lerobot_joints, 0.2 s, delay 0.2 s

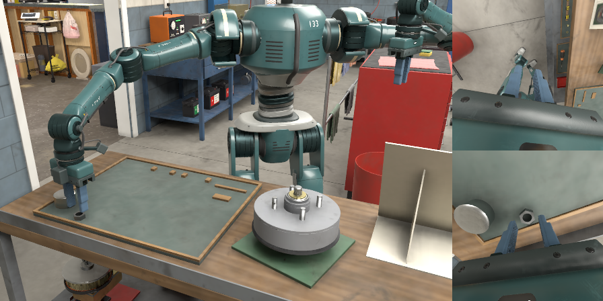R joints 65 70 -85 46 -83 71 18, 417 -652 911, 1 0 -100, 69 73 0, 39. L joints 89 72 -63 133 -71 109 98, 300 271 1169, 0 0 -100, 54 -84 0, 22. Torso joints 489. Base. Camera 1386 -431 1444, -91 16 -39, 17 99 0
{"right_j1.pos": 65.4, "right_j2.pos": 69.6, "right_j3.pos": -84.8, "right_j4.pos": 46.1, "right_j5.pos": -83.5, "right_j6.pos": 70.8, "right_j7.pos": 18.4, "right_grip.pos": 35, "left_j1.pos": 89.4, "left_j2.pos": 71.7, "left_j3.pos": -62.5, "left_j4.pos": 133.4, "left_j5.pos": -70.8, "left_j6.pos": 109.3, "left_j7.pos": 97.9, "left_grip.pos": 20, "t1.pos": 488.7, "forward.pos": 0.0, "left.pos": 0.0, "turn_left.pos": 0.0}

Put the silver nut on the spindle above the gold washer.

{"right_j1.pos": 63.3, "right_j2.pos": 67.9, "right_j3.pos": -87.6, "right_j4.pos": 44.2, "right_j5.pos": -81.4, "right_j6.pos": 66.4, "right_j7.pos": 17.5, "right_grip.pos": 35, "left_j1.pos": 89.4, "left_j2.pos": 71.8, "left_j3.pos": -62.5, "left_j4.pos": 133.4, "left_j5.pos": -70.8, "left_j6.pos": 109.3, "left_j7.pos": 97.9, "left_grip.pos": 20, "t1.pos": 488.8, "forward.pos": 0.1, "left.pos": 0.1, "turn_left.pos": 0.0}
